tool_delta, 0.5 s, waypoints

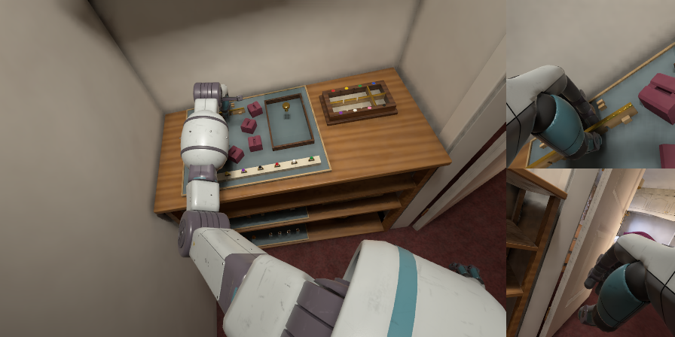R 462 980 150, 18 82 54, 57 -53 62, 30, tips 21 33 154, 30 83 155, 6 83 154. L -254 764 787, -7 99 9, 10 10 -99, 12, tips 22 -41 153, 30 -72 155, 6 -73 155. Base. Camera 1604, -15 83 53, 98 18 0

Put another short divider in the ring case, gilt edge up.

R500500500t500500500i500500500m500500500 L500501501501500500488t500492499i500509499m500507500 B500500500
